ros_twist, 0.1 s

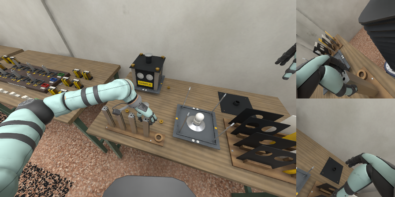R 442 -420 1207, 0 0 -100, 87 -50 0, 81, tips 13 -10 103, 18 89 104, 3 90 105. L 392 22 940, 0 0 -100, 26 97 0, 35, tips 13 -15 104, 18 -62 105, 3 -64 105. Base. Head 2 42. Camera 128 2 1394, 67 3 -74, 3 -100 0

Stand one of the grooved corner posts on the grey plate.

right_twist: {linear: {x: 0.000, y: 0.000, z: 0.000}, angular: {x: 0.00, y: 0.00, z: 0.00}}
right_gripper: {position: 0.081}
right_thumb: {thumb_x: 0.000, thumb_y: 0.000, thumb_z: 0.000}
right_index: {index_x: 0.000, index_y: 0.000, index_z: 0.000}
right_middle: {middle_x: 0.000, middle_y: 0.000, middle_z: 0.000}
left_twist: {linear: {x: 0.000, y: 0.000, z: 0.000}, angular: {x: 0.00, y: 0.00, z: 0.00}}
left_gripper: {position: 0.028}
left_thumb: {thumb_x: -0.010, thumb_y: -0.010, thumb_z: 0.000}
left_index: {index_x: 0.000, index_y: 0.012, index_z: 0.003}
left_middle: {middle_x: 0.000, middle_y: 0.017, middle_z: 0.000}
cmd_vel: {linear: {x: 0.000, y: 0.000}, angular: {z: 0.00}}
head: {pan: 0.00, tilt: 0.00}
